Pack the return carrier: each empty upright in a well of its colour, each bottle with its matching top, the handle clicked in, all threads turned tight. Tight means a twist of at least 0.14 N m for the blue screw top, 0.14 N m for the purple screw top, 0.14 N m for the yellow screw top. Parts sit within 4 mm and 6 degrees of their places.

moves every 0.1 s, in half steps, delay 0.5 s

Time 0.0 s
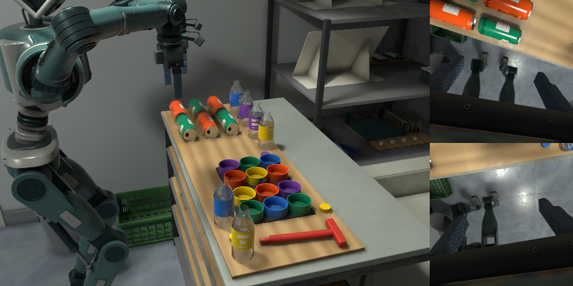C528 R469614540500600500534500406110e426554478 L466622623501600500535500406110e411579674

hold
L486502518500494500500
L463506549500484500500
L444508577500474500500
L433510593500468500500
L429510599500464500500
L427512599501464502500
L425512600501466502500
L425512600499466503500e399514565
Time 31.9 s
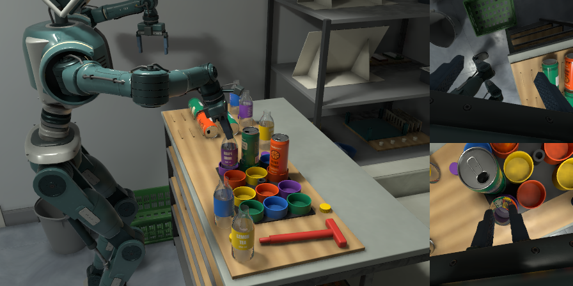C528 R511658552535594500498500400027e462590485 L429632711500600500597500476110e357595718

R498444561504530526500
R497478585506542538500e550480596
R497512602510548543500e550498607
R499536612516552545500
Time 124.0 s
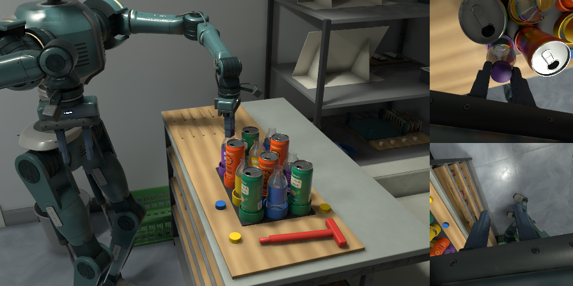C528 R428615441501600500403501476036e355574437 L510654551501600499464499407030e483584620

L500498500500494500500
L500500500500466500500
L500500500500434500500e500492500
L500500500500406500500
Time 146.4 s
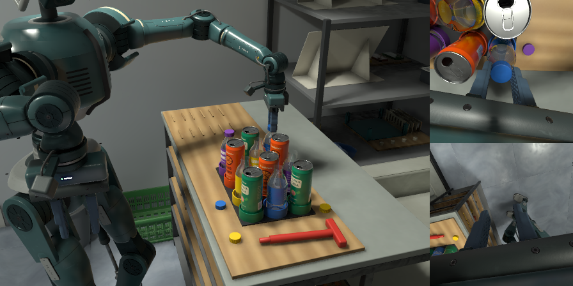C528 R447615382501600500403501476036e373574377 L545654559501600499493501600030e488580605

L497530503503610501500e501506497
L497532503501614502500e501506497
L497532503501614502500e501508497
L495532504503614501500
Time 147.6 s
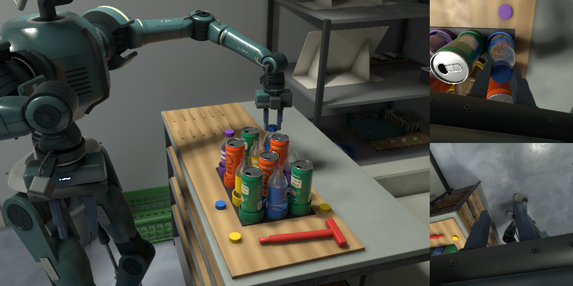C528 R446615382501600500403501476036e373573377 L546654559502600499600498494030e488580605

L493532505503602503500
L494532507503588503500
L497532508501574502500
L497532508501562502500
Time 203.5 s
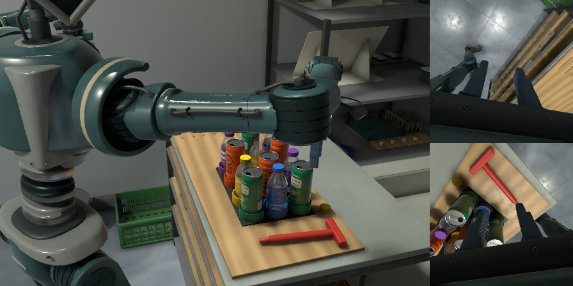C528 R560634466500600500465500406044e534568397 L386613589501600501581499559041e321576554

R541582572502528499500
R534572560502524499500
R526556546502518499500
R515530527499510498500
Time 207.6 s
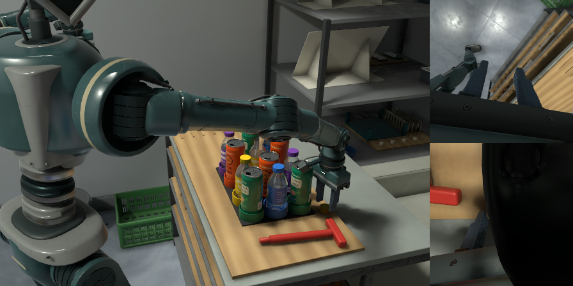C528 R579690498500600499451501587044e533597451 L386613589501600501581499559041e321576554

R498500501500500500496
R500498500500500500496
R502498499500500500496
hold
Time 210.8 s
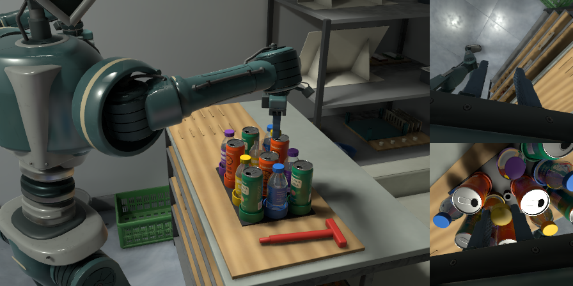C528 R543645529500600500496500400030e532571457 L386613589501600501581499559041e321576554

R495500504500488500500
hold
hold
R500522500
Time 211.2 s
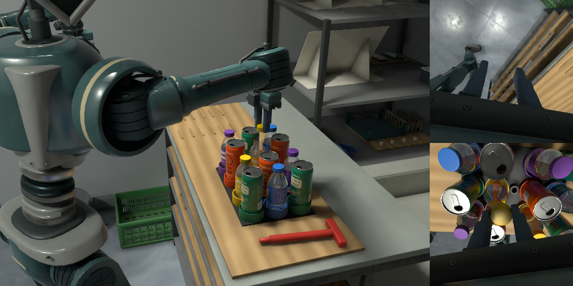C528 R534645537500600501557500418030e529573463 L386613589500600501581499559041e321576554

R502542499
R502546499
R503534501
R500528500
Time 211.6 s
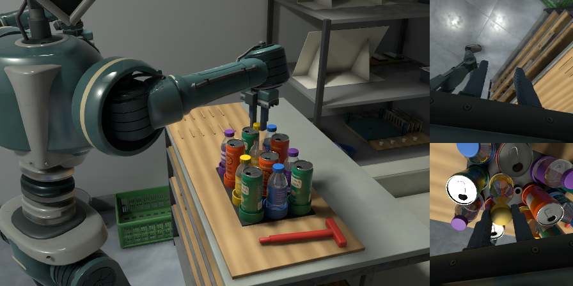C528 R532645539500600500569500428030e528572465 L386613589501600501581499559041e321576554

R500526500
R500516500
R500506500
hold
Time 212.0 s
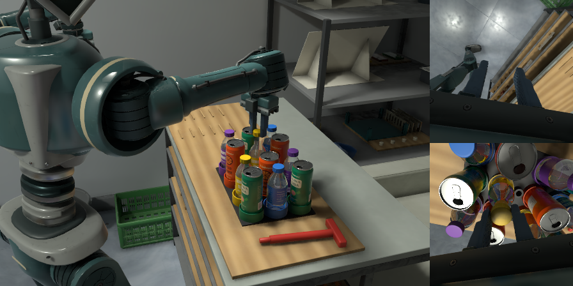C528 R532651538500600500569500428030e528576466 L386613589500600501581499559041e321576554

hold
R499510498500528500490
R501516497500560500500
R501520497500590500500
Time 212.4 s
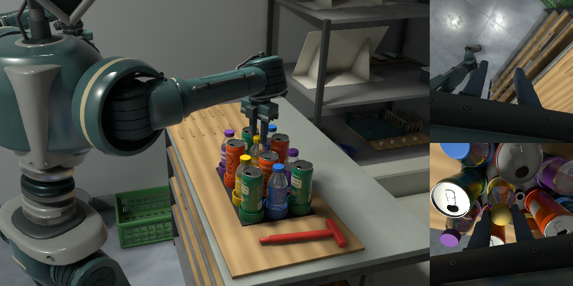C528 R532656538500600500569500428030e528578467 L386613589501600501581499559041e321576554

R501524497498610501500
R501524497498620501500e498502505
R501524497500622500500e497500503
R501524497500622500500e497500503
R501524497498622501500e497502503
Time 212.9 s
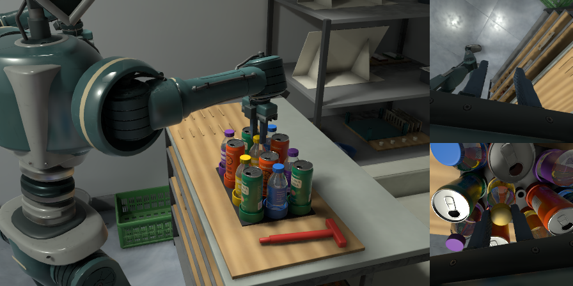C528 R532656538500600501553500416030e528578467 L386613589501600501581499559041e321576554

R501524497498622501500e497504503
R502524499500624500500e498502501
R502524499500624500500e498502501
R504526499498622501500e495500504
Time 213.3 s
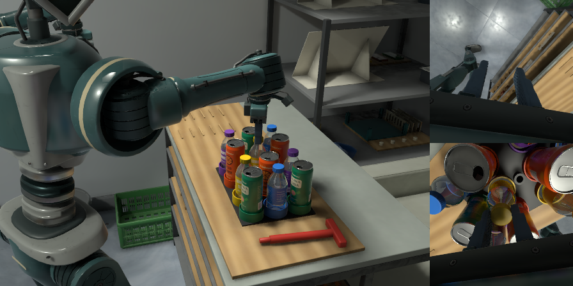C528 R532656539500600501476501403030e527577467 L386613588501600501581499559041e321576554

R504526499498622501500
R503526497498622501500
R503526497500622500500
R503526497498622501500
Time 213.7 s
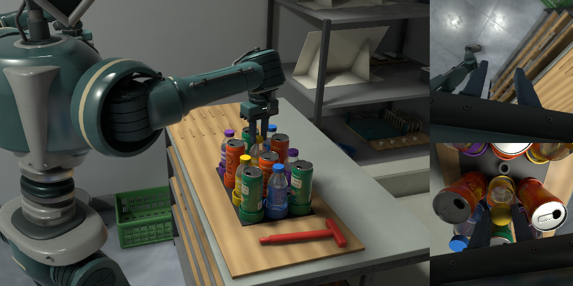C528 R532656539500600501410500456030e527576468 L386613588501600501581499559041e321576554

R503526497498622501500
R503526497498622501500
R502526495498622501500
R502526495498622501500
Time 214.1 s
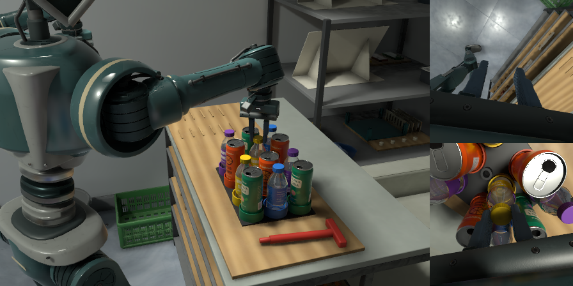C528 R533656539500600501408499540030e526574469 L386613588501600501581499559041e321576554

R502526495498622501500e501510502
R502526495498622501500e499506503
R502524495498622501500e497502503
R502520495498618501500
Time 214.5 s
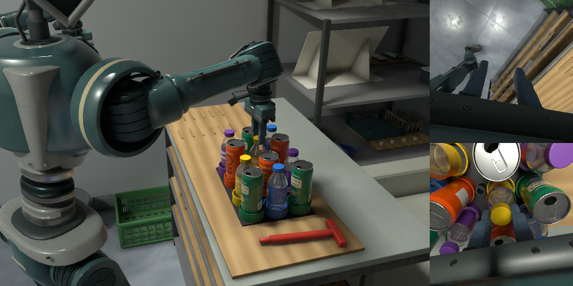C528 R533656539500600501470499595030e525572469 L386613588501600501581499559041e322576554

R500514496498598501500
R499506496498572501511
R499504498498540501500
R500500500500516500500
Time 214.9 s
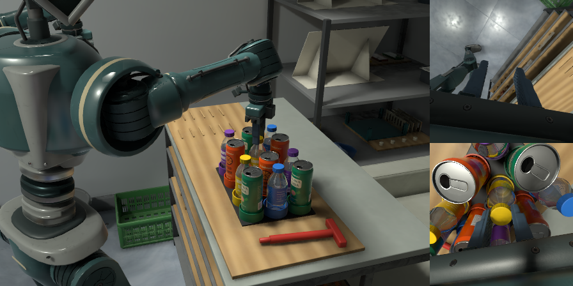C528 R533656539500600501554499584030e525571470 L386613589501600501581499559041e321576554

R500498500
R500500500500494500500
R500500500500466500500
R500500500500434500500
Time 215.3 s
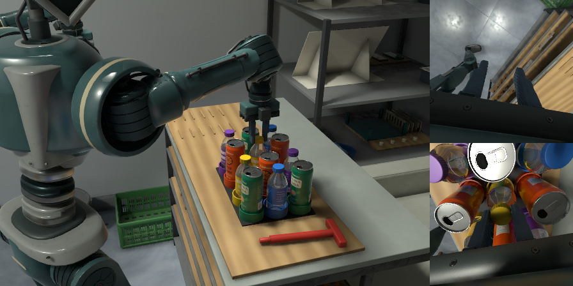C528 R533657538500600500595500531034e524569470 L386613589501600501581499559041e321576554

R500500500500406500500
R500500500500390500500
R500500500501380502500
R500500500501378502500
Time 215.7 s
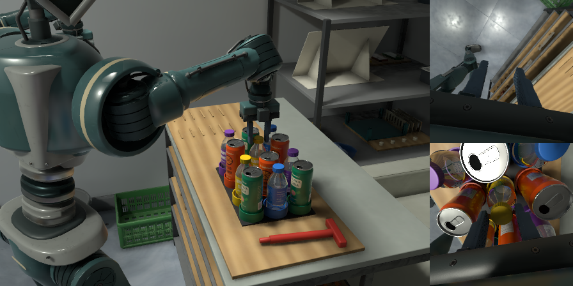C528 R533657538500600500597500525041e524569471 L386613589501600501581499559041e321576554

R500500500500380500500
R501498502502380499500
R500500500502380499500e503502497
R500500500500380500500
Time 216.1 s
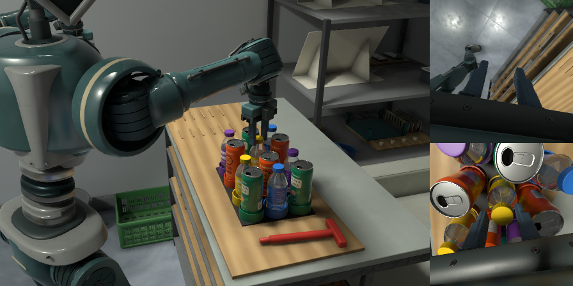C528 R532657538500600500565500576041e525571470 L386613589501600501581499559041e321576554

R500500500500380500500
R500500500500380500500
R501500502500380500500
R500500500500380500500
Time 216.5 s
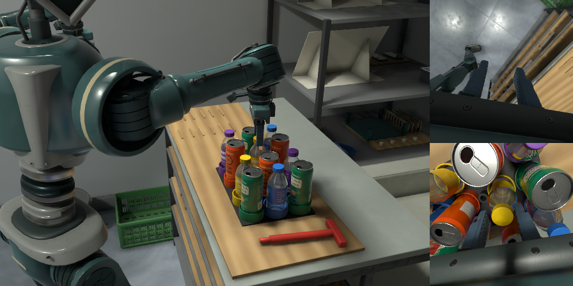C528 R532656538500600500485500599041e526574468 L386613589501600501581499559041e321576554

R500500500500380500500
R500498500501384502500
R501498502501408502500
R500500500500438500460
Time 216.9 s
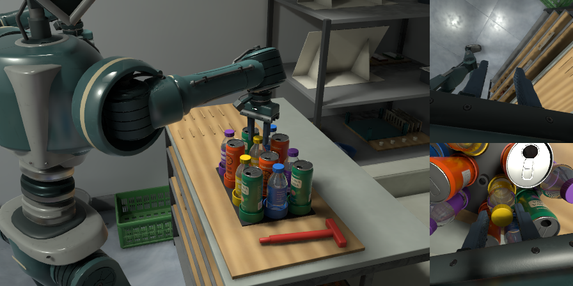C528 R532656538500600500415500552041e527575468 L386613589501600501581499559041e321576554

R498502501500468500500
hold
R500500500
R500502500500504500500
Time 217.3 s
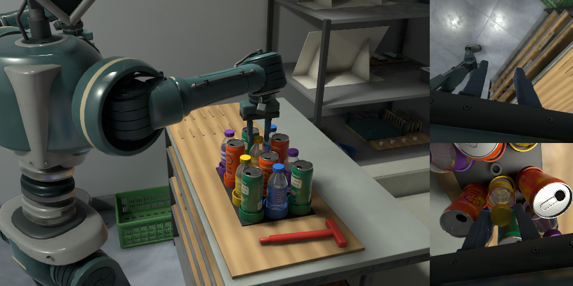C528 R532656538500600500404500471041e527577467 L386613589501600501581499559041e321576554

R502510499500522500500
R501518497500546500500e500500504
R501522497500578500500
R501526497499600498500
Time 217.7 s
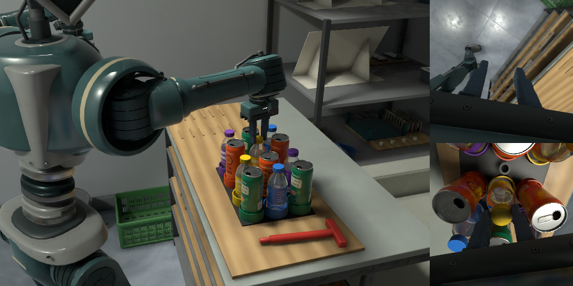C528 R532656539500600500417500444030e527578467 L386613589501600501581499559041e321576554

R503530497499610498500
R503532497500612500500
R503532497498614501500
R503532497498614501500
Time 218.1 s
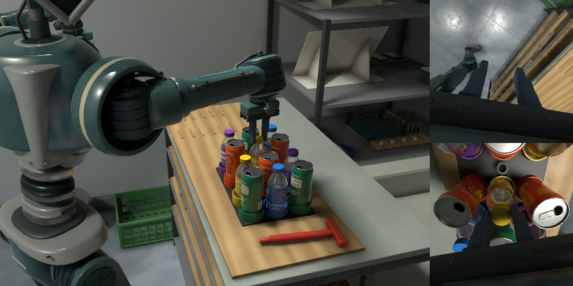C528 R533656539499600500409500458030e527578467 L386613589501600501581499559041e321575554

R503532497498614501500e494500507
R502532495498614501500
R502532495496614501500
R504532494496614501500
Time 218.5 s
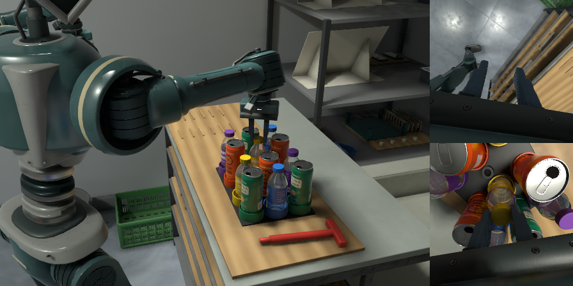C528 R532656539500600501405499530030e527576468 L386613588501600501581499559041e321575554

R502532495498612501500
R502532495498612501500
R502532493496614501500
R502532493497612503500
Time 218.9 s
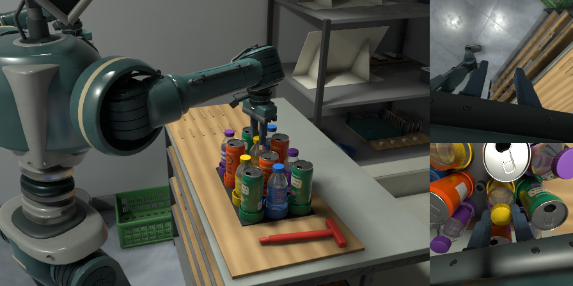C528 R532656539500600502455499590030e526574468 L385613588501600501581499559041e321576554

R502532493499602503500
R500532494499588503500
R501530491496574501500
R499530492496562501500e494504511
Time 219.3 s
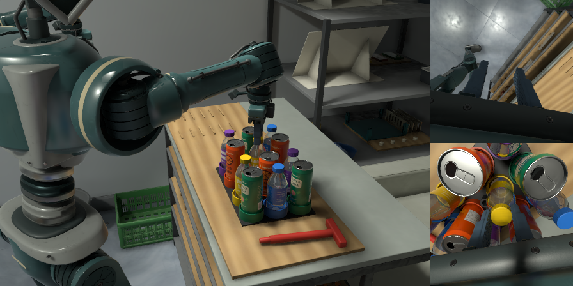C528 R532657539501600501533498594030e525573469 L386613588501600501581499559041e321576554

R499530492496538501500
hold
hold
hold
